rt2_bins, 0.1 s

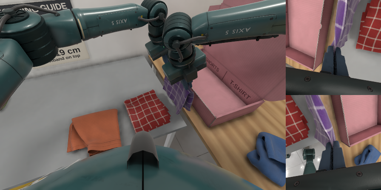R 432 -151 978, 12 -36 -92, 29 -88 38, 3. L 549 -103 977, 12 -36 -92, -31 87 -38, 3. Base. Head 0 50. Camera 106 0 1313, 64 0 -76, 0 -100 0

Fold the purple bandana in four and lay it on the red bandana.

0 128 128 124 127 128 128 247 128 128 125 127 128 128 247 128 128 128 128 128
